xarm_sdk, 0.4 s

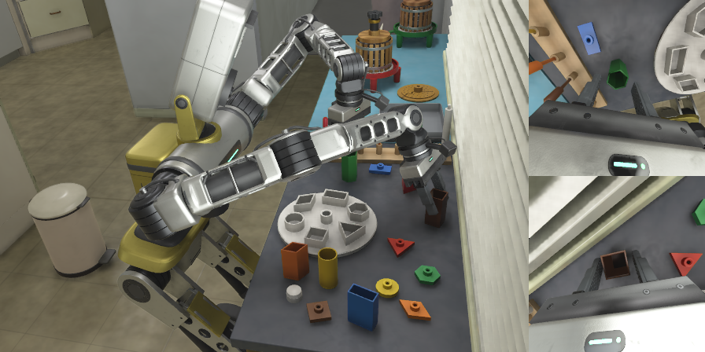R 566 91 58, 42 -13 -90, -29 -96 0, 53. L 338 226 105, 0 0 -100, -43 -90 0, 55. Base. Camera 586 -871 765, -34 76 -55, 93 35 -10
right.set_servo_cartesian([566.2, 91.0, 57.9, 180.0, -25.8, -16.8])
right.set_gripper_position(409)
left.set_servo_cartesian([337.6, 225.8, 104.7, -179.8, -0.2, -25.4])
left.set_gripper_position(425)
base.move(0.0, 0.0, 0.0)

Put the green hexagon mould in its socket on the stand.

right.set_servo_cartesian([565.9, 91.1, 58.7, 179.9, -25.8, -16.8])
right.set_gripper_position(232)
left.set_servo_cartesian([337.6, 225.9, 104.7, -179.8, -0.2, -25.3])
base.move(-0.2, -0.1, 0.0)
